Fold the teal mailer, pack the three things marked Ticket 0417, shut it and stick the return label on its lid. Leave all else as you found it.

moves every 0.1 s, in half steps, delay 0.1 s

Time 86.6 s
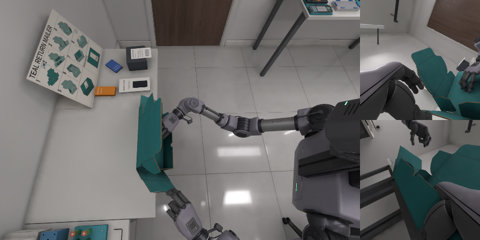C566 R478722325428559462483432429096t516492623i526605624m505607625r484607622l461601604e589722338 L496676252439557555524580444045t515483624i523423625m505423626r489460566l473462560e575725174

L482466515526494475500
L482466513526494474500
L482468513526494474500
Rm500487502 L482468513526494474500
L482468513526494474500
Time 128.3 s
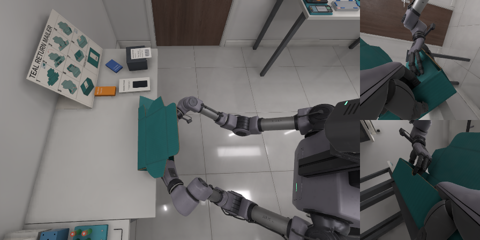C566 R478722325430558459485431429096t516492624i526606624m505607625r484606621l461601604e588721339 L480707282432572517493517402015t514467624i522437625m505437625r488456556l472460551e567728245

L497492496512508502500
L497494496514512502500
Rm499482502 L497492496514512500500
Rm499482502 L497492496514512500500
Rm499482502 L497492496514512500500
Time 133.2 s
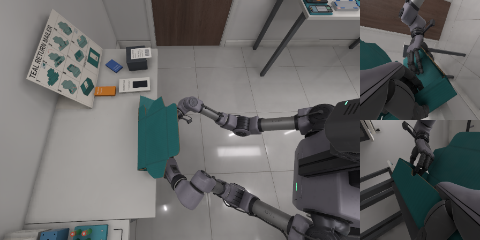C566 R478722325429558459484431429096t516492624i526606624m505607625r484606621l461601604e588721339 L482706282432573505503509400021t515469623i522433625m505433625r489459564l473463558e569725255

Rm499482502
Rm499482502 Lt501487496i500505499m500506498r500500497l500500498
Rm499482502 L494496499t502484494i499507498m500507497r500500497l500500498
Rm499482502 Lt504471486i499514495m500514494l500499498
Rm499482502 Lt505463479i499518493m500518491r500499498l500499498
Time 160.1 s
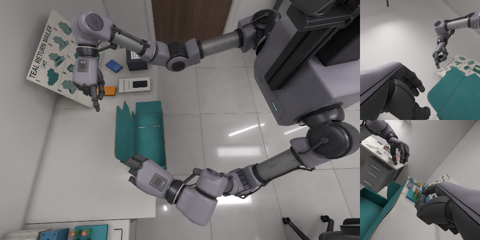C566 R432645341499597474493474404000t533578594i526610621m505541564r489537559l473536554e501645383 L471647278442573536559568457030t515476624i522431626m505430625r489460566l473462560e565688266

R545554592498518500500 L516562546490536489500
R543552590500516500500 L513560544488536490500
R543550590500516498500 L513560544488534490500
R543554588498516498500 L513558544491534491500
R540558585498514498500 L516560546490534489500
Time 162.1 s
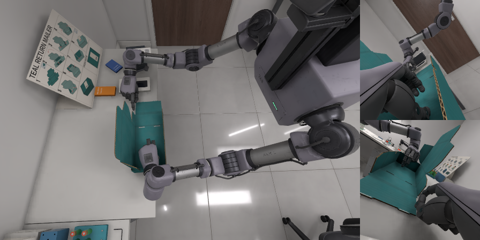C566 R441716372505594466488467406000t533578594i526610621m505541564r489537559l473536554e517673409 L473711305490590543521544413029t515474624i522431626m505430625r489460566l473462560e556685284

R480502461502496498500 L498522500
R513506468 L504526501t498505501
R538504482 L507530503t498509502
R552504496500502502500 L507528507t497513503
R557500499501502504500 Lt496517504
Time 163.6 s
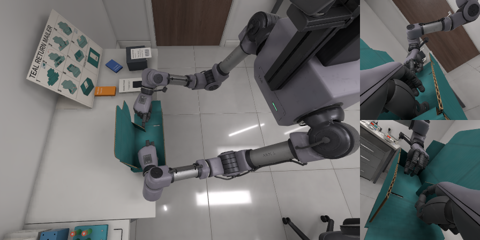C566 R460717346491595471470470409000t533578594i526609622m505541564r489537559l473536554e547696393 L471712304489590542521544412023t517468623i522431626m505430625r489460566l473462560e556685284

R492502475502506500500 Lt492537501
R489502480502504500500 Lt492537501
R492500489i500502499 Lt492538500
Lt491539500
hold
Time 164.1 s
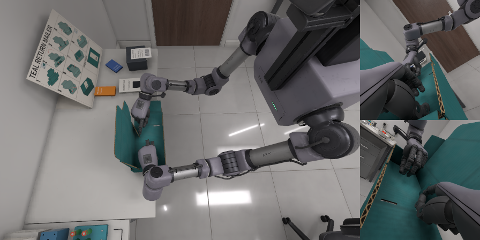C566 R458717341490596473467471410000t533578594i526610621m505541564r489537559l473536554e546695387 L471712304489590542521544413024t517470623i522431626m505430625r489460566l473462560e556685284

hold
Ri500501500 Lt491538500
hold
R505502503500502500500 Lt490537500
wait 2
Lt491536500
Lt491536500
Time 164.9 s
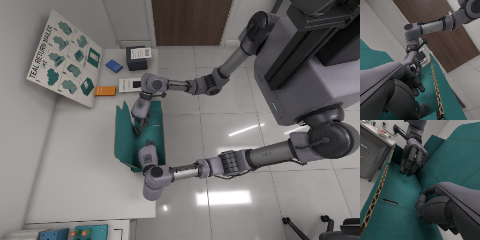C566 R458717341490596473467471410000t533578594i527611621m505541564r489537559l473536554e547695387 L472712304489590542521544413024t516470623i522431626m505430625r489460566l473462560e556685284

R505500503
R513500518500496500500
R520498535498492500500 Lt491535501
R526498547498490500500i500499500
R530496548498488500500 Lt491534501
R534496547498488500500
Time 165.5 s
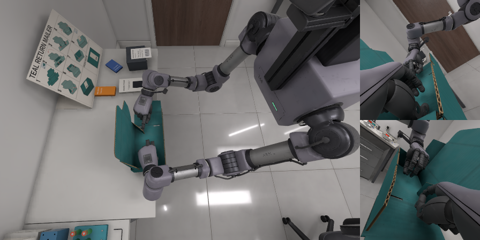C566 R462717348491595471472470409000t533578594i526610621m505541564r489537559l473536554e549696397 L472712305489590542521544413024t516470622i522431626m505430625r489460566l473462560e556685284

R534494547498488498500
R536496557498492498500
R535498569498496500500
R537500579496500501500
R536500583496502501500
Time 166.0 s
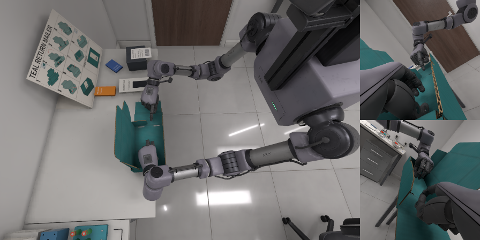C566 R471715363492595469479468408000t533578594i526610621m505541564r489537559l473536554e555695420 L472712304489590542521544413024t516469622i522431626m505430625r489460566l473462560e556685284

R542502572496506501500
R552504557496510503500
R564508530497512507500
R570508509497512509500
R561508488497510507500 Lt491534501
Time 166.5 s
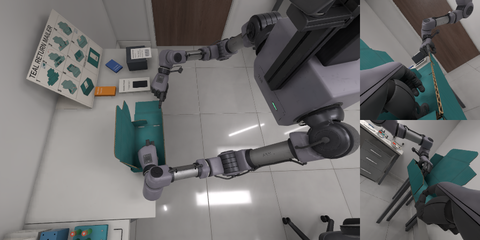C566 R483716377486594467473465410000t533578594i526610621m505541564r489537559l473536554e572688444 L472712305489590542521544413025t516470622i522431626m505430625r489460566l473462560e556685284

R545506475497508505500
R513504466
R486502464500498500500 Lt492535501
R459500472504490497500
R443498485505482495500
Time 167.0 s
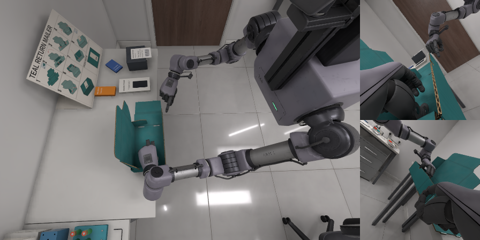C566 R488717370483593466471463412000t533578594i526610621m505541564r489537559l473536554e574694433 L472712305489590542521544413024t516470622i522431626m505430625r489460566l473462560e556685284

R439498487505476493500
R440496479505474493500
R448494468505474493500
R457492460507478495500
R470492454508484497500
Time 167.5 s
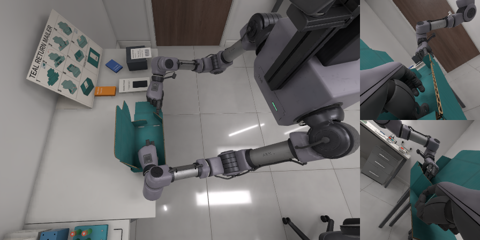C566 R473716363495595468490468406000t533578594i526609622m505541564r489537559l473536554e550695415 L472712305489590542521544413024t516470622i522431626m505430625r489460566l473462560e556685284

R484494448506490497500i500502499
R500494449506492497500
R508494452506492499500i500503499 Lt491536501
R516494459506494501500
R519496469504496501500
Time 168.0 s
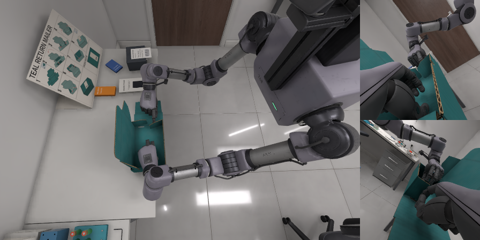C566 R471714350500596473498473404000t533578594i526609621m505541564r489537559l473536554e545695397 L471712305489590542521544413024t516470622i522431626m505430625r489460566l473462560e556685284

R520496474504496499500
R519498481i500502500
R513498490502498500500
hold
Ri500503499
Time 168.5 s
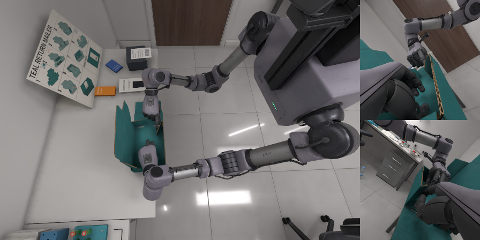C566 R474713345500597476501476403000t533578594i527611621m505541564r489537559l473536554e547696391 L471712305489590542521544413025t516470622i522431626m505430625r489460566l473462560e556685284

hold
R503502504
R490504516498502500500i500501499
R479506534496506499500
R471506545496510499500
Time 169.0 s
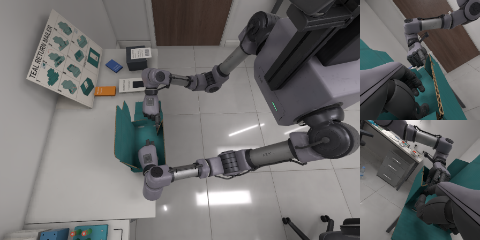C566 R473714347500597475500475403000t533578594i527614620m505541564r489537559l473536554e546695395 L472712305489590543521544413025t516470622i522431626m505430625r489460566l473462560e556685284

R469502547496512501500i500499500 Lt491536500
R479500548494518501500i500497501
R493500556492524501500i500497501
R518506562486528504500
R542508560481530505500
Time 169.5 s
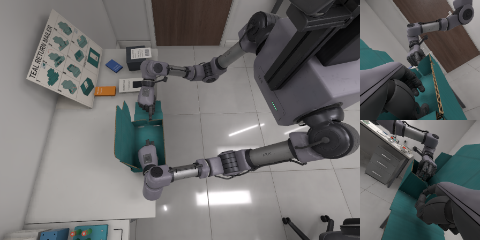C566 R467714360495595470485469406000t533578594i527611621m505541564r489537559l473536554e550695414 L471712305489590543521544413026t516471621i522431626m505430625r489460566l473462560e556685284

R557512554477530508500 Lt491534502
R560514545477530510500 Lt492533502
R558516535477530510500 Lt492532502
R562520531478530512500 Lt492532501
R561522525478528514500 Lt492532501
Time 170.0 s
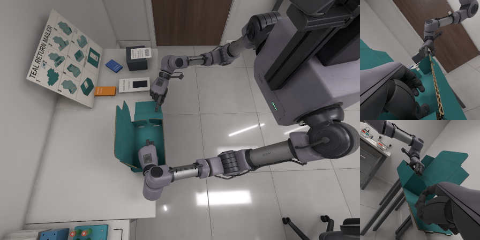C566 R480716371478587456463450421000t533578594i526610621m505541564r489537559l473536554e577690440 L472712305489590542521544413025t516470622i522431626m505430625r489460566l473462560e556685284

R561524525476528514500
R556524523476528514500
R554528522478528514500
R539540516485522508500
R520552511490514504500 Lt492533501
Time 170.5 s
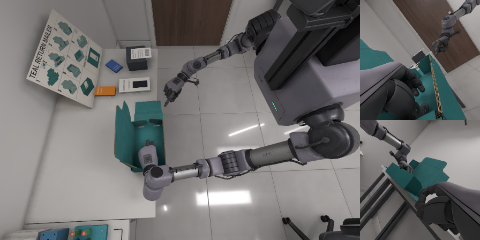C566 R493722377455573448454431444000t533578594i526610621m505541564r489537559l473536554e596682450 L472712304489590542521544413024t516470622i522431626m505430625r489460566l473462560e556685284

R505554505
R498546502 Lt493534502
R500530500
R502514502
hold
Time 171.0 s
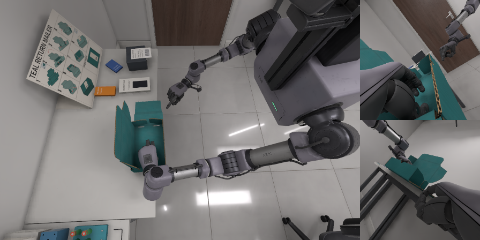C566 R494733377452571448452429448000t533578594i526610621m505541564r489537559l473536554e595685447 L471712305489590542521544413024t516470622i522431626m505430625r489460566l473462560e556685284

hold
R488502500498500502500
R475504496495500505500 Lt493534501
R469504495493500507500 Lt493535501
R469504497495500505500
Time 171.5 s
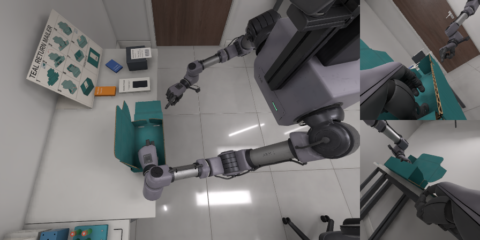C566 R490734377451568446454427450000t533578594i526610621m505541564r489537559l473536554e591687445 L471712305489590542521544413025t516470622i522431626m505430625r489460566l473462560e556685284

R474498500495498505500 Lt492534502
R478490500
R486478502498496502500
R492468501498494500500 Lt492534501
R494460501500488500500
